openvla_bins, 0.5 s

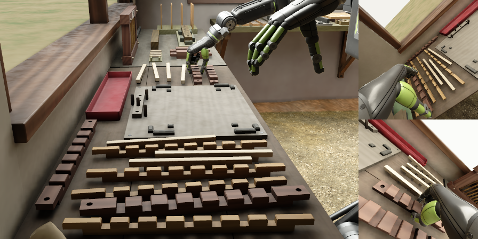R 67 -194 1531, -6 93 35, -100 -4 -5, 15, tips 15 26 125, 15 68 126, 6 44 74, -10 40 66, -21 39 60. L 194 -96 698, 0 93 36, 100 1 -4, 96, tips 15 12 123, 21 -106 124, 4 -106 125, -13 -107 122, -28 -104 102. Base. Camera 378, -1 -93 -36

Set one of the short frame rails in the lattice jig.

128 112 122 128 128 128 0 129 141 124 129 117 125 128 128 123 128 128 125 129 128 124 128 128 128 128 128 128 255 128 128 128 128 128 128 128 128 128 128 128 128 128 128 128 128 128 128
